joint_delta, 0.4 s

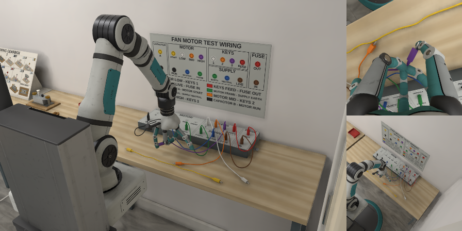R joints -2 22 120 0 38 -12, 508 19 56, 0 0 -100, 97 25 0, 0, tips 0 -5 133, 51 -16 155, 5 6 134, -5 4 133, -111 -36 130. Torso joints 604. Base. Camera -489 -626 814, 75 47 -46, 50 -86 -5

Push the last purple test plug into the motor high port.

R499490480484526568507t500518483i478507497m488485484r512486484l500500500 B500500500
